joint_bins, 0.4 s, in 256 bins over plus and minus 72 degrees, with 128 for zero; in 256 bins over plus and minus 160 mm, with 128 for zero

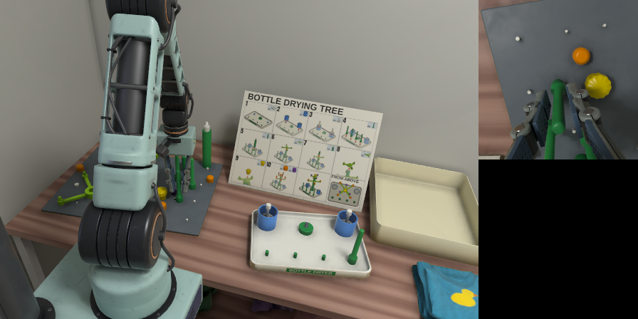R joints -11 28 2 117 -2 35 1, 446 96 70, 0 0 -100, -22 97 0, 25. Torso joints 340. Base. Camera -325 -262 747, 80 19 -57, 27 -96 5

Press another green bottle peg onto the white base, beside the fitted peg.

128 131 128 128 128 125 128 45 128 128 128 128
